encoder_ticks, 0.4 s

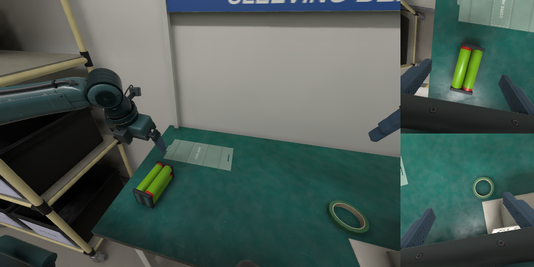R joints 119 67 -87 115 -84 97 -132, 434 -300 1097, 38 0 -92, 0 -100 0, 110. L joints 107 69 -99 123 84 -81 50, 434 278 964, 32 -2 -95, -9 -100 -1, 109. Torso joints 333. Base. Head 15 36. Camera 114 22 1276, 78 20 -59, 25 -97 0
3398,2815,1053,3356,1088,3146,543,110,3268,2835,923,3449,3008,1129,2613,109,333,0,0,2048,2213,2458

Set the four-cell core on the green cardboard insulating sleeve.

3398,2816,1052,3357,1087,3146,543,110,3174,2813,841,3448,2902,1249,2631,109,333,0,0,2048,2213,2458
